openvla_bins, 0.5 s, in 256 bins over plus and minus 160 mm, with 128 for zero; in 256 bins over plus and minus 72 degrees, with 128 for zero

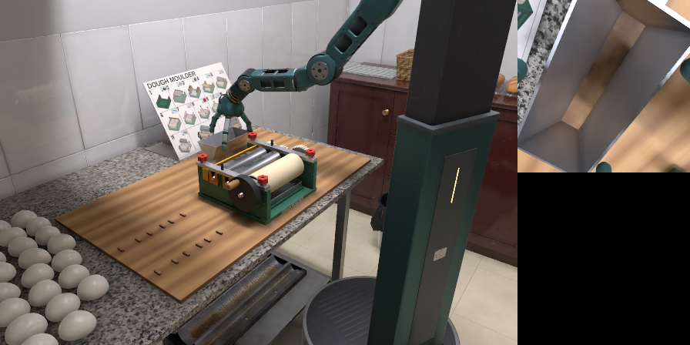R -108 -129 1546, -10 85 51, 79 38 -48, 148, tips 0 -83 153, 72 41 152, -72 41 152. Base. Camera 644, -1 -90 -44

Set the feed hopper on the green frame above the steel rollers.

128 140 134 128 128 128 255 128 128 128 128 128 128 128 128 128 128 128 128
